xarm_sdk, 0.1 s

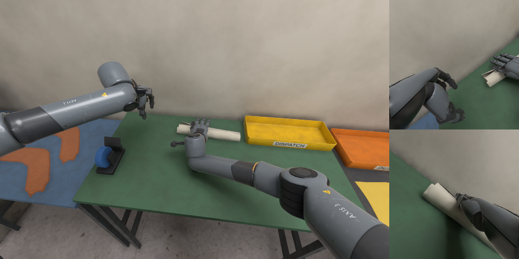R 699 46 -16, 34 -4 -94, 93 -10 34, 26, tips 52 105 74, 33 142 97, 6 153 101, -22 144 97. L 653 250 179, 1 -1 -100, -100 2 -1, 32, tips 17 -13 124, 27 -80 125, 6 -44 75, -13 -40 66. Base. Camera 130 9 607, 71 7 -70, 10 -100 0
right.set_servo_cartesian([698.8, 45.6, -15.8, 159.9, 0.0, 83.7])
right.set_gripper_position(234)
right.move_thumb(52.1, 104.9, 74.0)
right.move_index(33.3, 142.5, 96.9)
right.move_middle(5.6, 153.2, 101.5)
right.move_ring(-21.9, 144.3, 97.3)
left.set_servo_cartesian([652.9, 250.4, 178.9, -179.4, -0.3, -91.2])
left.set_gripper_position(283)
left.move_thumb(16.7, -13.2, 123.8)
left.move_index(26.5, -79.5, 125.1)
left.move_middle(5.6, -43.9, 75.1)
left.move_ring(-13.1, -40.1, 66.4)
base.move(0.0, 0.0, 0.0)

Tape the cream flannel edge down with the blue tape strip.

right.set_servo_cartesian([678.8, 45.7, -20.0, 160.3, 0.4, 83.6])
right.set_gripper_position(232)
right.move_thumb(50.0, 105.4, 74.4)
right.move_index(33.2, 142.6, 96.7)
right.move_middle(5.6, 152.5, 102.1)
right.move_ring(-21.9, 144.2, 97.4)
left.set_servo_cartesian([653.7, 250.1, 178.5, -179.5, -0.3, -91.2])
left.set_gripper_position(284)
left.move_thumb(16.8, -13.1, 123.8)
left.move_index(26.5, -79.6, 124.9)
left.move_middle(5.6, -43.4, 74.9)
left.move_ring(-13.3, -40.1, 66.4)
